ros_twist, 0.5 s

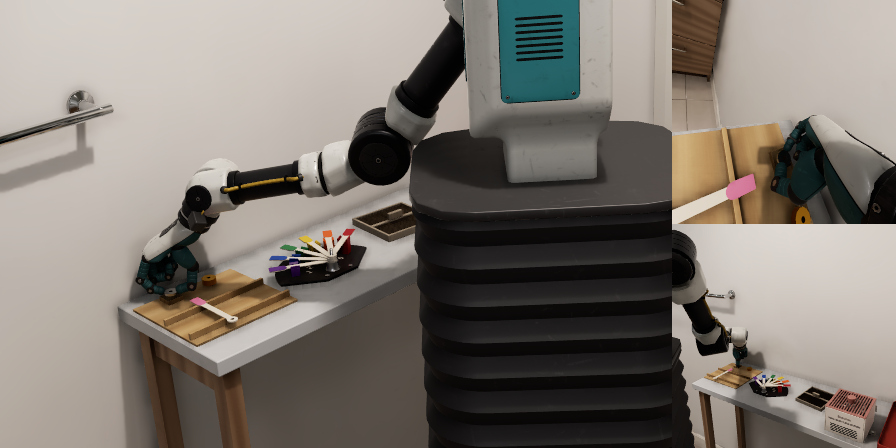R 593 -313 15, 0 0 -100, 100 2 0, 9, tips 18 29 107, 18 63 108, 7 43 68, -10 41 61, -21 41 55. Base. Camera 81 1389 840, 12 -92 -38, -99 -9 -9

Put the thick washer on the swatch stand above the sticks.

twist: {linear: {x: -0.097, y: -0.034, z: 0.073}, angular: {x: 0.00, y: 0.00, z: 0.00}}
gripper: {position: 0.005}
thumb: {thumb_x: 0.000, thumb_y: 0.000, thumb_z: 0.000}
index: {index_x: 0.000, index_y: 0.000, index_z: 0.000}
middle: {middle_x: 0.000, middle_y: 0.000, middle_z: 0.000}
ring: {ring_x: 0.000, ring_y: 0.000, ring_z: 0.000}
little: {little_x: 0.000, little_y: 0.000, little_z: 0.000}
cmd_vel: {linear: {x: 0.000, y: 0.000}, angular: {z: 0.000}}
